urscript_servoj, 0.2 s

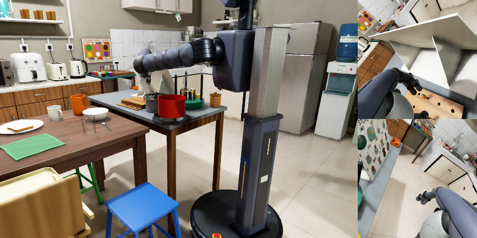R joints 109 61 -87 117 -104 82 -122, 516 -238 1133, 0 0 -100, 100 0 0, 95, tips 15 -8 124, 24 102 126, 7 101 125, -10 40 66, -22 39 60. L joints 73 38 -66 71 66 -60 12, 709 235 965, 1 -1 -100, -95 31 -2, 40, tips 14 -20 124, 24 -74 125, 6 -74 125, -10 -40 66, -22 -39 59. Torso joints 697. Base. Camera -848 843 1248, 83 -45 -32, -48 -88 0
servoj([1.8985, 1.0575, -1.5245, 2.0499, -1.8157, 1.4362, -2.1358]) # right
rq_move(4) # right
set_thumb([0.015, -0.008, 0.124]) # right
set_index([0.024, 0.102, 0.126]) # right
set_middle([0.007, 0.101, 0.125]) # right
set_ring([-0.010, 0.040, 0.066]) # right
set_little([-0.022, 0.039, 0.060]) # right
servoj([1.2717, 0.6643, -1.1578, 1.2316, 1.1474, -1.0473, 0.2141]) # left
rq_move(150) # left
set_thumb([0.014, -0.020, 0.124]) # left
set_index([0.024, -0.074, 0.125]) # left
set_middle([0.006, -0.074, 0.125]) # left
set_ring([-0.010, -0.040, 0.066]) # left
set_little([-0.022, -0.039, 0.059]) # left
set_torso([0.697])
set_base([0.000, 0.000, 0.0000])

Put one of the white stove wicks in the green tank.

servoj([1.8984, 1.0579, -1.5244, 2.0495, -1.8149, 1.4359, -2.1366]) # right
set_index([0.024, 0.101, 0.126]) # right
set_ring([-0.010, 0.040, 0.065]) # right
set_little([-0.021, 0.039, 0.059]) # right
servoj([1.2519, 0.5524, -1.1467, 0.9789, 1.1788, -0.9457, 0.0494]) # left
set_thumb([0.015, -0.020, 0.124]) # left
set_little([-0.021, -0.039, 0.059]) # left
set_base([0.000, 0.000, -0.0003])
